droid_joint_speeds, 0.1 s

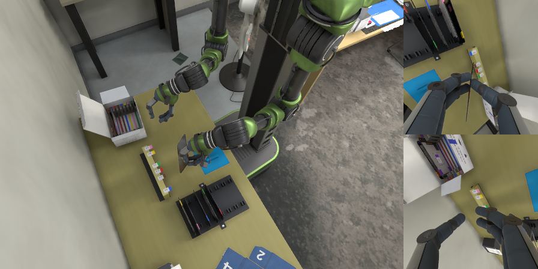R joints -40 1 123 -54 -79 -114, 518 -23 1047, 52 4 -85, -74 52 -43, 18, tips 0 -18 146, 12 17 146, -12 17 146. L joints 9 -8 133 36 -69 140, 512 203 1041, 42 -13 -90, 75 -51 42, 0, tips 0 7 144, 12 -7 146, -12 -7 146. Torso joints 682. Base. Camera 673 537 1963, -25 -38 -89, -84 55 0

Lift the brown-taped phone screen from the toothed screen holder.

[-0.70, 0.18, -0.39, -0.82, -0.44, 0.85, 0.85, 0.000, 0.000, 0.000, 0.000, 0.000, 0.000, 0.000, 0.000, 0.000, -0.55, -0.07, -0.03, -0.13, 0.62, -0.21, 1.00, 0.000, 0.000, 0.000, 0.000, 0.000, 0.000, 0.000, 0.000, 0.000, 0.000, 0.000, 0.000, 0.00]
